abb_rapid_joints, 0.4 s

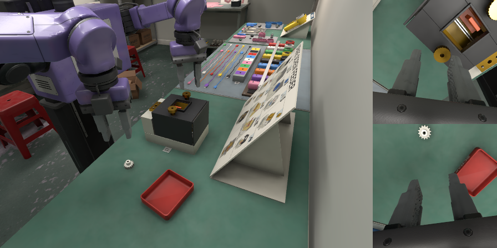R joints 144 61 45 123 -38 -98 137, 413 -253 951, 0 -1 -100, 84 55 0, 38. L joints 101 21 92 93 -40 -117 -122, 474 14 964, 1 0 -100, -81 -59 -1, 38. Torso joints 665. Base. Camera 729 -513 1244, -37 71 -60, 90 43 -5
T_ROB_R: MoveAbsJ [144.4,61.2,44.5,123.1,-38.0,-98.3,137.1], vmax, fine, tool0;
T_ROB_R: g_MoveTo 38.4;
T_ROB_L: MoveAbsJ [101.5,21.0,91.7,92.8,-40.1,-117.1,-122.1], vmax, fine, tool0;
T_ROB_L: g_MoveTo 38.2;
Set_torso [664.8];
Set_base [0.0,0.0,0.0];

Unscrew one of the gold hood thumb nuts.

T_ROB_R: MoveAbsJ [144.3,61.1,44.5,123.1,-38.0,-98.3,137.1], vmax, fine, tool0;
T_ROB_L: MoveAbsJ [99.6,20.5,90.5,94.6,-42.5,-114.7,-121.4], vmax, fine, tool0;
